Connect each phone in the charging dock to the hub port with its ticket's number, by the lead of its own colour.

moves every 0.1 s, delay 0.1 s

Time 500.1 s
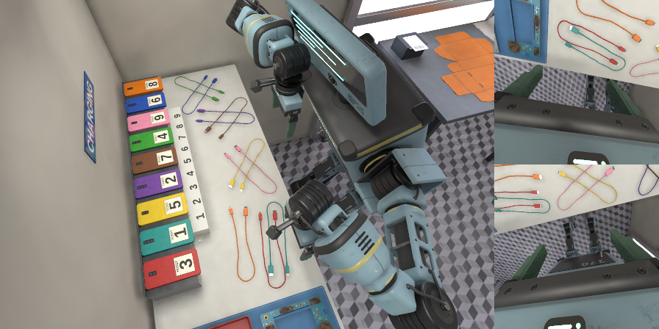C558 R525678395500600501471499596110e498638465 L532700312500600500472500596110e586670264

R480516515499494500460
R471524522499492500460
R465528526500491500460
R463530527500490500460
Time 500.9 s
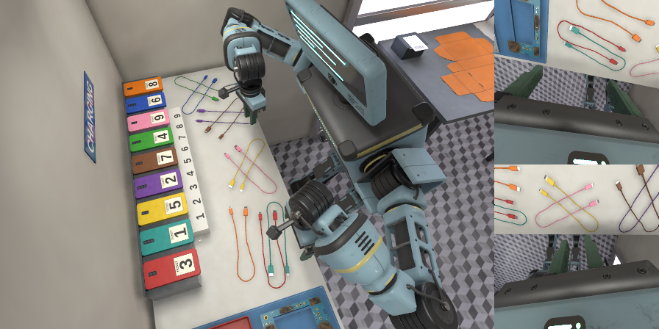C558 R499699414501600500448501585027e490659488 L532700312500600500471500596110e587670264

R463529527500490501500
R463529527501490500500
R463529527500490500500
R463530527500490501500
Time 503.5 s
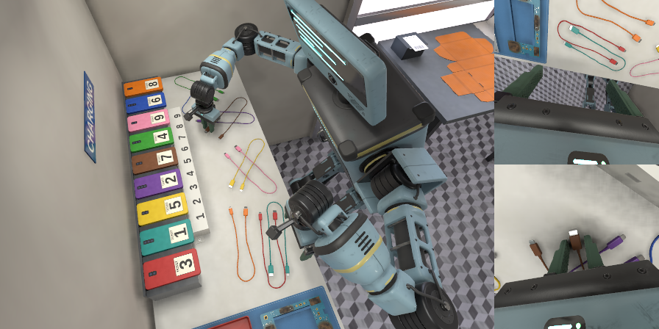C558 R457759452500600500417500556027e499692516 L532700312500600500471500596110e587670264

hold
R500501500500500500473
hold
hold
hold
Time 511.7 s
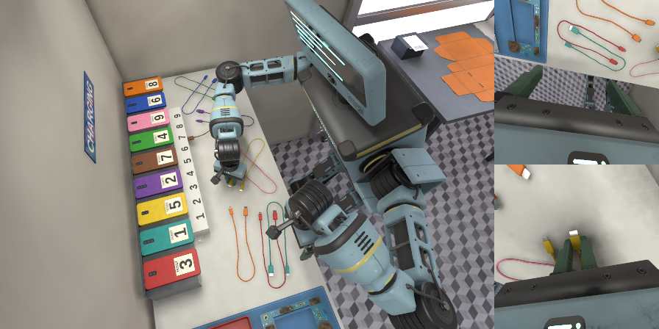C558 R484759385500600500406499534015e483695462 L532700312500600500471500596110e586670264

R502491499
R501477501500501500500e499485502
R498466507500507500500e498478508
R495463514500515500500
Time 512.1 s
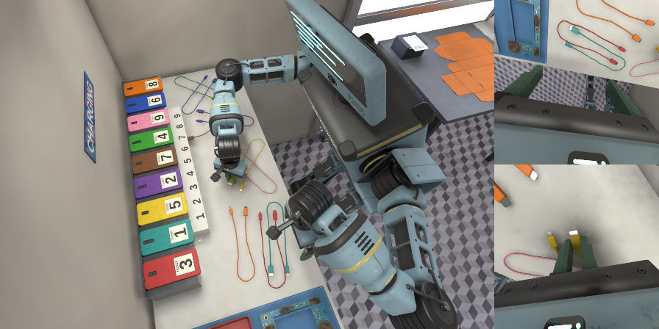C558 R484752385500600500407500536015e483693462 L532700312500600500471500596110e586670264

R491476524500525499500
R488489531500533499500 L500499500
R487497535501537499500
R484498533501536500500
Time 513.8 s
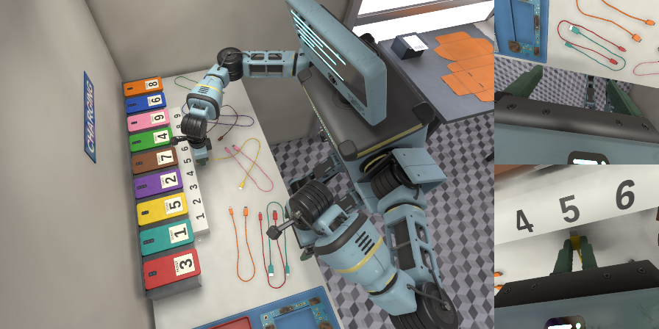C558 R455752405500600500472500596015e483691477 L532700312500600500471500596110e587670264

R492499501
R492500499
R490500497500500501500
R488500496499500503500
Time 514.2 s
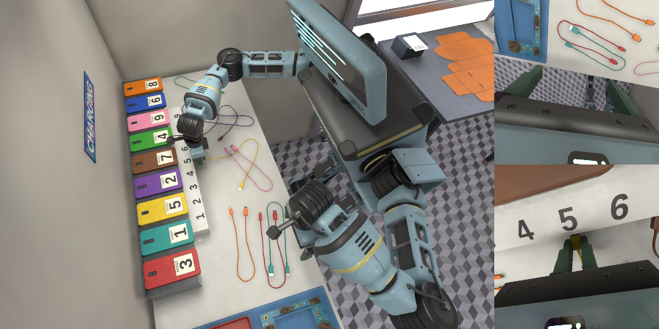C558 R451752405500600500471500596015e483691476 L532700312500600500471500596110e587670264

R486501495
R486500495499500503500
hold
hold
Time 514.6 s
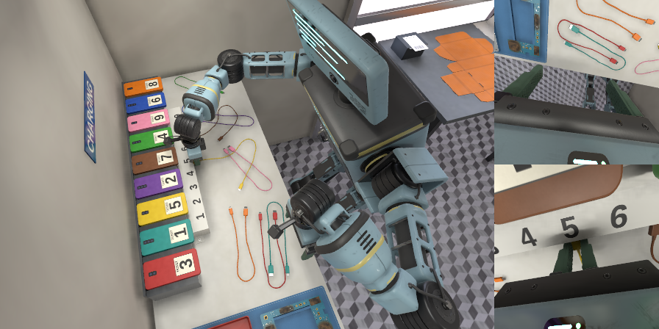C558 R449752405500600501471499596015e483692473 L533699312500600500472500596110e587670264

R494500498498501502500
R500500499499501500500
R501500499
R501500499
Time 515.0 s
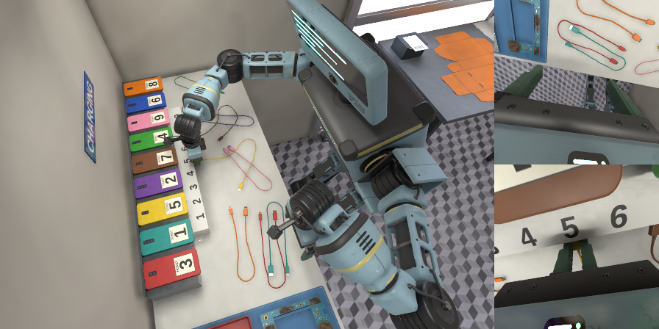C558 R449752405500600501471499596015e483692474 L532700312500600500471500596110e587670264

hold
hold
R500500499499500500512
hold
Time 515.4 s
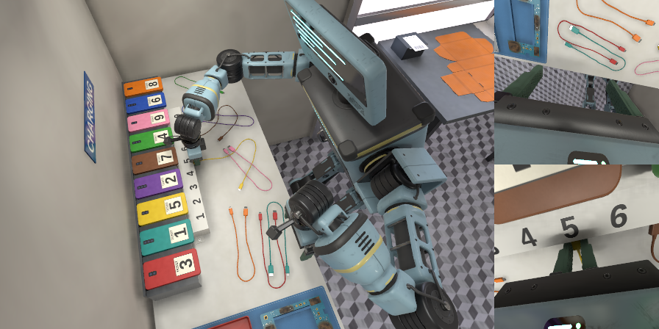C558 R449752405500600501472499596015e483692474 L532700312500600500471500596110e587670264

hold
hold
R501498500e499495499
R501490501
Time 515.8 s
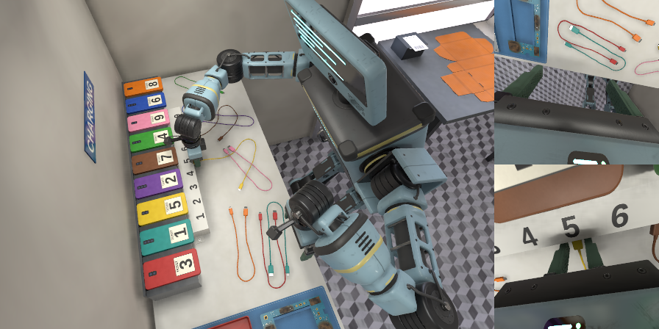C558 R450752405500600500471500596027e483692474 L532700312500600500471500596110e587670264

R502480501
R505469502
R509463503
R511460503
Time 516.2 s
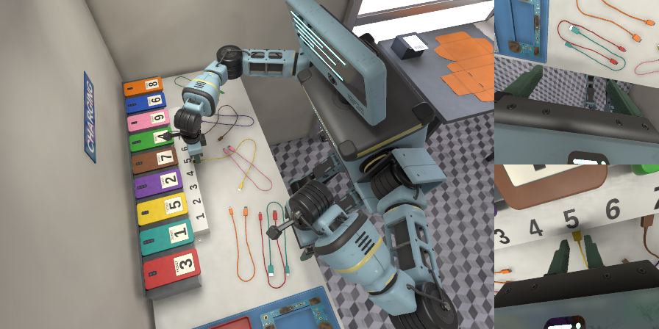C558 R451744405500600500472500596027e483687476 L532700312500600500471500596110e587670264

R512462504e501479505
R510468503
R508477503
R505488501
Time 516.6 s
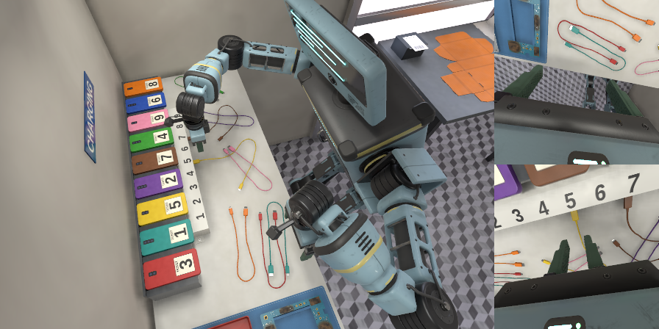C558 R455727407499600500472500596027e484679479 L532700312500600500471500596110e587670264

hold
hold
hold
B500501500
B500505500
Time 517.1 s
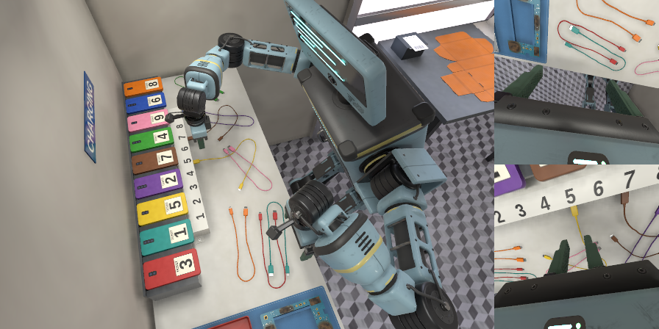C558 R457724407500600500472500596027e484678479 L532700312500600500471500596110e587670264

B500510500
B500516500
B500521501
B500525501
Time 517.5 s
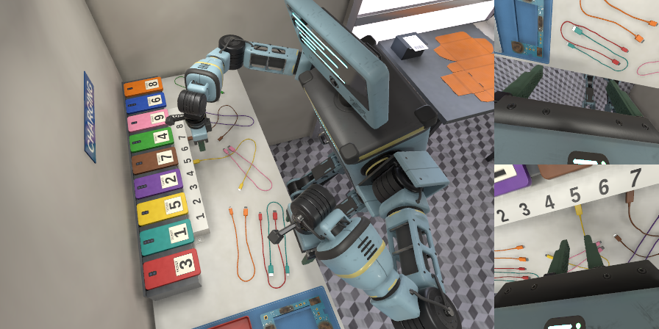C558 R458724403500600499472500596027e485678475 L533700308500600500471500596110e588670260

B500529501
B500532500
B501534500
B501535501
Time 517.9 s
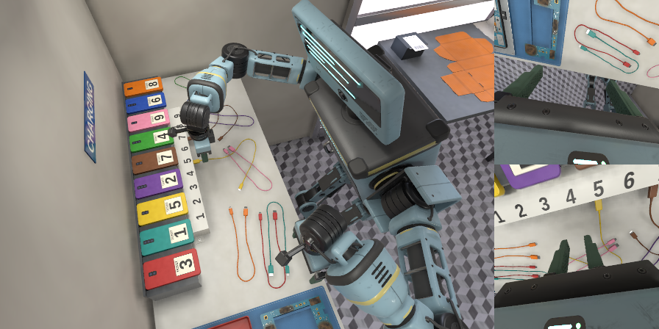C558 R461724391500600500471500596027e488678463 L537700296500600500471500596110e592670248

B500535501
B500535501
B500534501
B500531501
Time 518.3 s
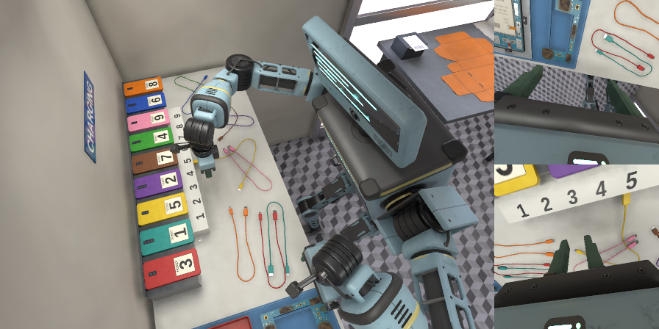C558 R466724375500600500471500596027e493678447 L541700280500600500471500596110e596670233

B500528501
B501524500
B501520500
R499500501 B500516500
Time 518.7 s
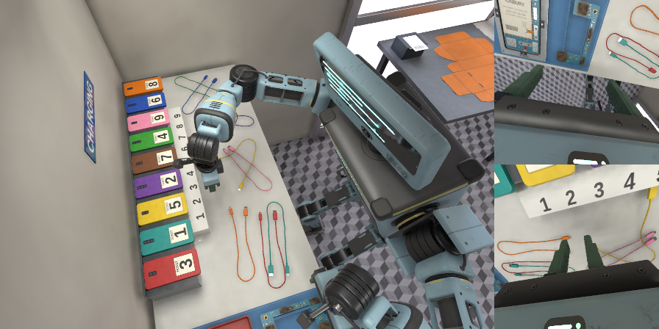C558 R469724362500600500471500596027e496678435 L545700268500600500471500596110e600670221

B500511500
hold
hold
hold
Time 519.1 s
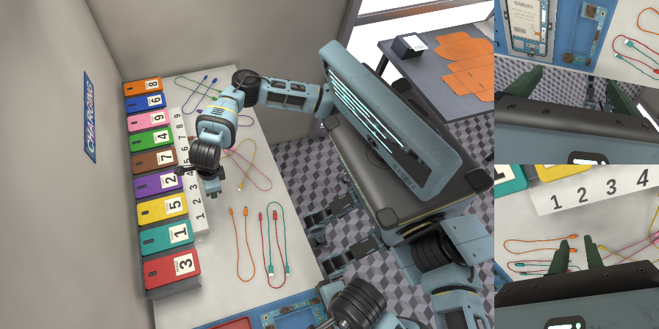C558 R471724357500600500471500596027e497678430 L547700263500600500471500596110e601670216

hold
hold
hold
hold
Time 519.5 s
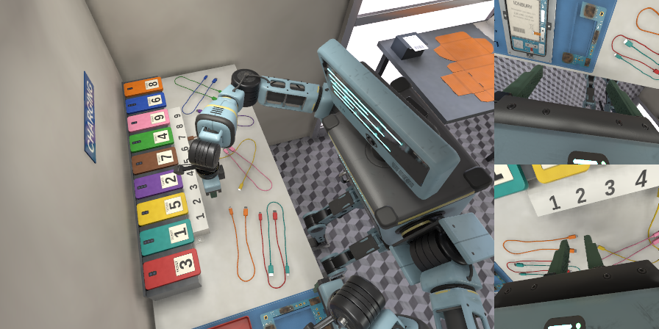C558 R470724358500600500471500596027e497678430 L546700263500600500471500596110e601670216

hold
R497502512500502500500
R494504526500504500500
R491505539500505500500
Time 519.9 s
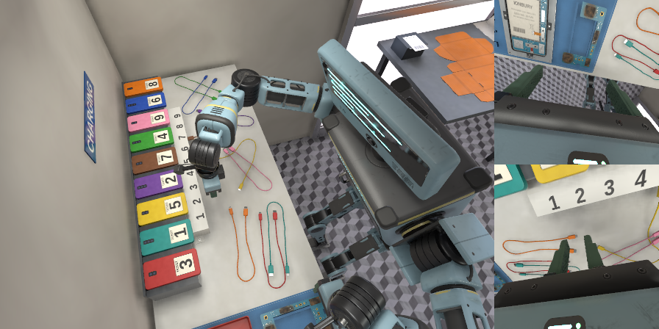C558 R470724360500600500472500596027e498678432 L546700263500600500471500596110e601670216

R489506546500506500500
R489507548500507499500e512502537
R489508549500507499500
R489507549500506500500
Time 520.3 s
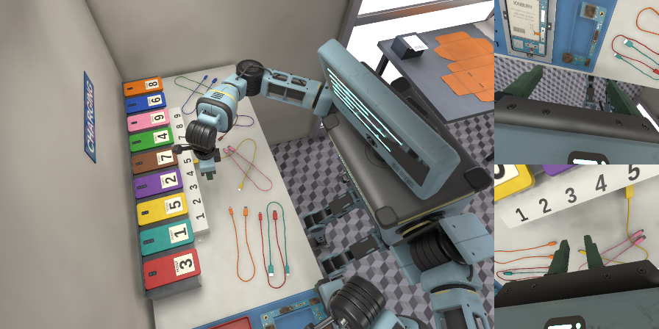C558 R466727379500600500481500598027e502680447 L546700263500600500471500596110e601670216

R489508549501506500500
R488507549501507500500
R488507548500507500500
R489507548500507500500e516501524
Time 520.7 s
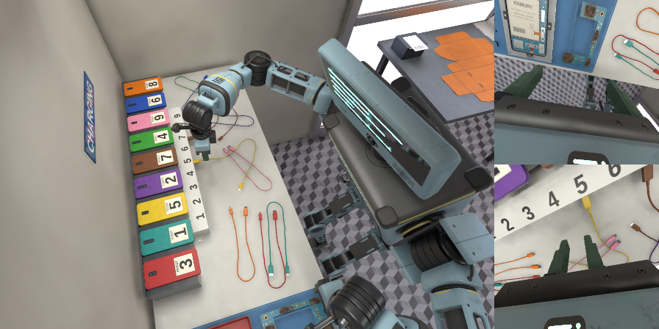C558 R461730401500600500491500600027e508682461 L546700263500600500471500596110e601670216

R488507549500507500500
R488507549500507500500
R489508549500506500500
R488507549500506501500
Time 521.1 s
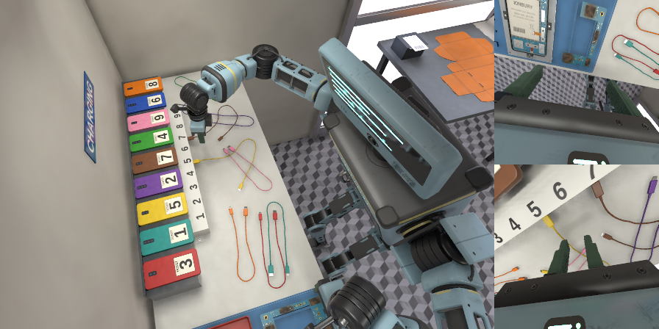C558 R456733423501600499502501600027e516684471 L546700263500600500471500596110e602670216

R488507548501507501500
R489507548501507500500
R489507549500507500500e507499508
R488507549500507500500
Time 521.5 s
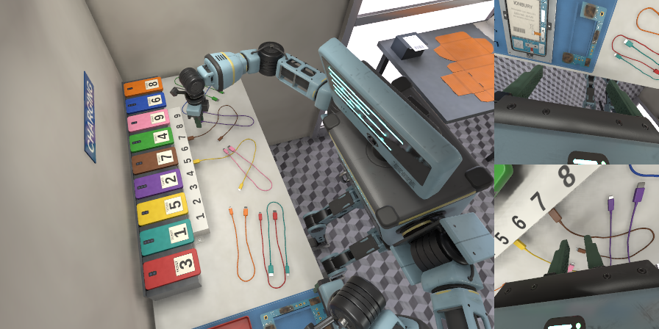C558 R451737444500600500512500599027e521685477 L546700263500600500471500596110e602670216

R488507548500507500500
R488508548500506500500
R489508547501506501500
R491509538501505501500
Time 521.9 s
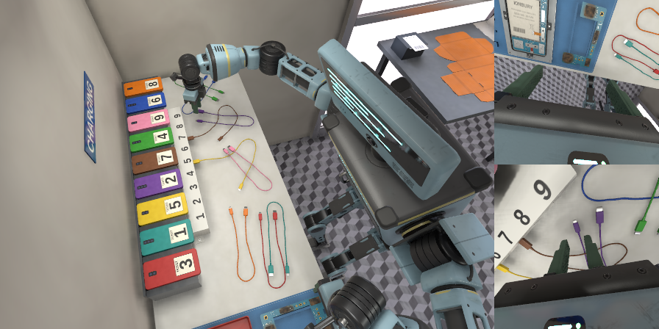C558 R446740466501600499522501598027e522686478 L546700263500600500471500596110e601670216

R493510526501504500500
R496507513
hold
hold
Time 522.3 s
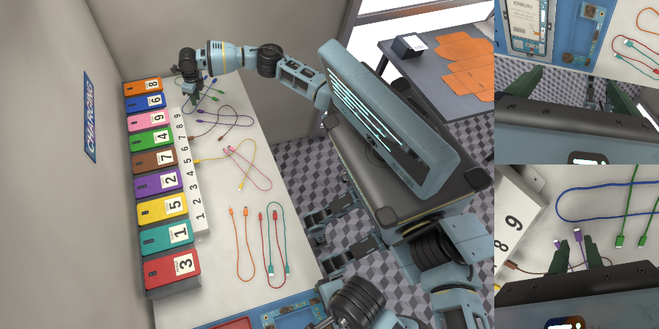C558 R443744478501600500528500596027e520687476 L546700263500600500471500596110e601670216

hold
hold
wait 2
R500499500
hold
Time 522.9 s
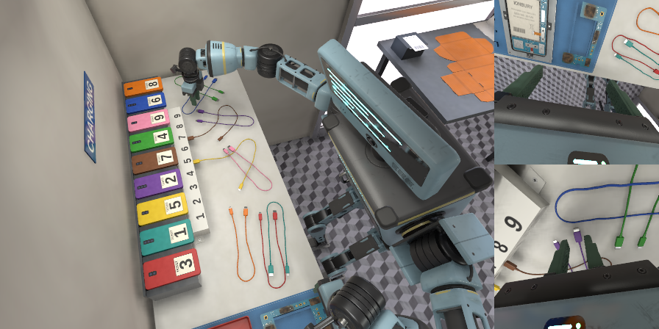C558 R443744478500600500528500596027e520687477 L546700263500600500471500596110e601670216

hold
hold
R505512498
R510524497
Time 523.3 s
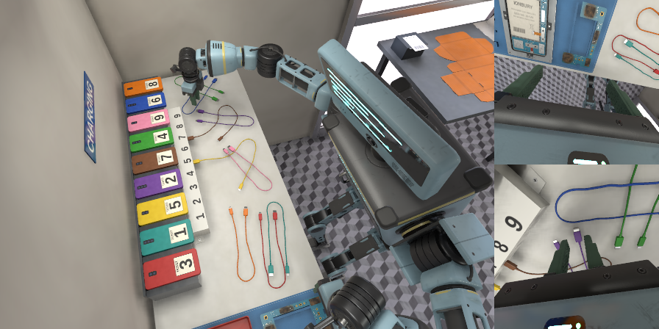C558 R443744478500600500528500596027e520687477 L546700263500600500471500596110e601670216

R510531498e509506508
R507530498499501500500
R504522499
R501513499
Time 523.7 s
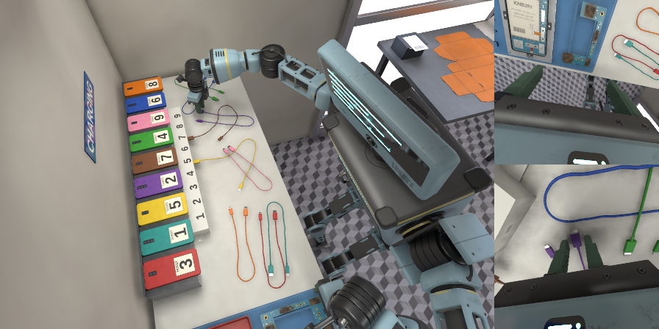C558 R447757477501600500528500596027e523690479 L546700263500600500471500596110e601670216

R500506500
hold
hold
R500502500500500500473
hold
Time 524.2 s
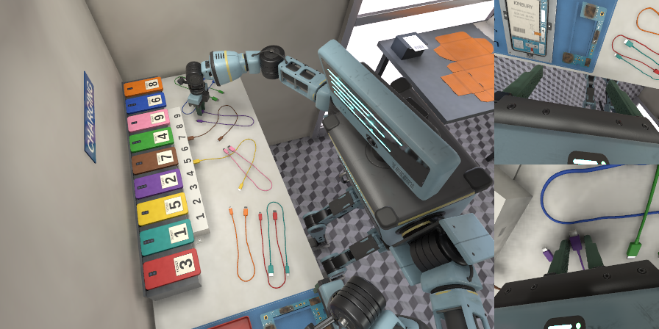C558 R447759477500600500528500596027e523691479 L546700263500600500471500596110e601670216

hold
hold
R500500497
R500489497
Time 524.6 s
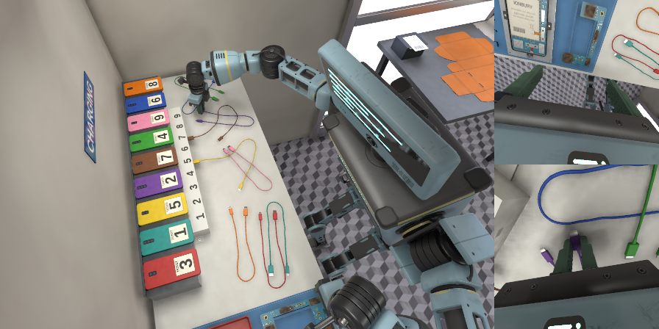C558 R447759478500600501529499596015e524691479 L546700263500600500471500596110e601670216

R502475498500498500500
R510464491500494500500
R518463481500489500500
R527473473500483500500
